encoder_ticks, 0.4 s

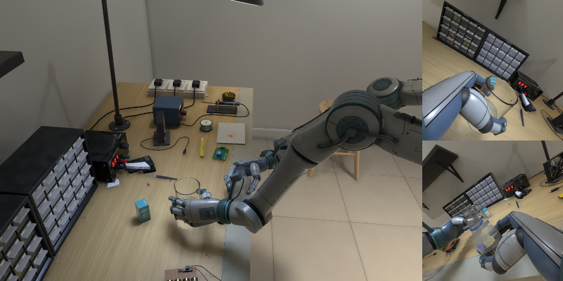R joints 72 12 67 53 46 -28 -50, 629 143 59, -20 92 -32, 98 21 -1, 44, tips 16 14 122, 21 73 123, 4 74 123, -13 75 119, -28 70 107. L joints 107 5 -7 82 -18 56 69, 725 272 84, 78 -51 -37, -54 -84 2, 63, tips 15 -9 122, 21 -91 123, 4 -84 123, -13 -85 120, -27 -84 106. Torso joints 790. Camera 287 832 760, 44 -70 -57, -85 -53 0
2866,2185,2815,2652,2573,1733,1475,44,16,14,122,21,73,123,4,74,123,-13,75,119,-28,70,107,3262,2110,1973,2985,1839,2683,2836,63,15,-9,122,21,-91,123,4,-84,123,-13,-85,120,-27,-84,106,790

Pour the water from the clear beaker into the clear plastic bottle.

2866,2185,2816,2653,2573,1734,1474,29,15,34,118,21,62,121,4,68,121,-13,72,119,-28,69,107,3375,2069,1977,3220,1857,2785,2790,48,16,-28,120,21,-86,123,4,-75,122,-12,-82,120,-28,-83,106,790
